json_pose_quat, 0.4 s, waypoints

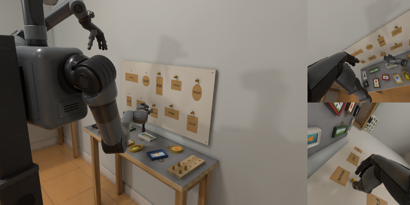R 731 -38 201, 98 -18 -7, 19 98 8, 20, tips 17 28 124, 25 65 124, 6 65 125, -13 40 66. L 503 169 585, 0 0 -100, -100 0 0, 96, tips 17 13 122, 29 -106 123, 6 -107 125, -18 -107 121. Base. Camera -380 -667 596, 85 46 -26, 48 -88 2
{"right": {"position": [0.731, -0.038, 0.201], "rotation": [0.680, 0.098, 0.726, -0.035], "gripper": 0.020, "thumb": [0.017, 0.028, 0.124], "index": [0.025, 0.065, 0.124], "middle": [0.006, 0.065, 0.125], "ring": [-0.013, 0.040, 0.066]}, "left": {"position": [0.503, 0.169, 0.585], "rotation": [0.001, 0.707, -0.707, 0.000], "gripper": 0.096, "thumb": [0.017, 0.013, 0.122], "index": [0.029, -0.106, 0.123], "middle": [0.006, -0.107, 0.125], "ring": [-0.018, -0.107, 0.121]}, "base": [0.000, 0.000, 0.000]}

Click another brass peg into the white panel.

{"right": {"position": [0.679, -0.089, 0.188], "rotation": [0.582, 0.167, 0.796, 0.025], "gripper": 0.005, "thumb": [0.018, 0.036, 0.122], "index": [0.025, 0.062, 0.124], "middle": [0.006, 0.061, 0.123]}, "left": {"position": [0.504, 0.169, 0.584], "rotation": [0.000, 0.707, -0.707, 0.000]}, "base": [0.001, 0.000, -0.001]}
